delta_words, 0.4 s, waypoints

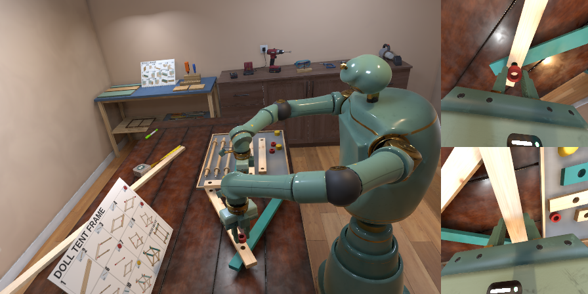R 16 722 1006, 0 100 0, 11 0 99, 37. L -18 716 692, 0 100 0, 91 0 41, 28. Base. Camera 825, -6 48 88, 99 12 0

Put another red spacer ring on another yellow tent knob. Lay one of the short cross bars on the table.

R down 27 tipaway 0 close 36 L down 36 tipaway 0 close 27 B500500500
